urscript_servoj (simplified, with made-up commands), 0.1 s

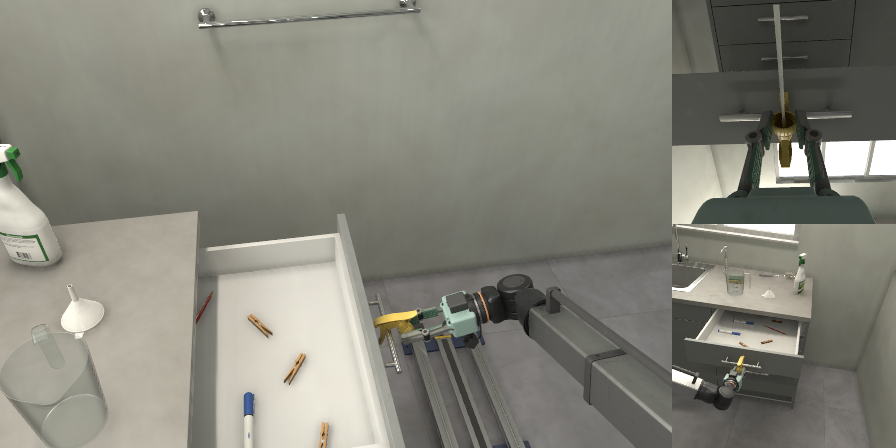R joints 88 68 180 165 78 -81 -110, 303 -754 35, 97 -3 -25, 3 100 0, 28. Torso joints 668. Camera 564 -11 963, -12 -76 -64, -98 18 -2
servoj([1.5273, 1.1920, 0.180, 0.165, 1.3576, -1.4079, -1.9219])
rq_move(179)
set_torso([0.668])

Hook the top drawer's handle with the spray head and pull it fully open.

servoj([1.6176, 1.1901, 0.179, 0.164, 1.3250, -1.4888, -1.9435])
rq_move(255)
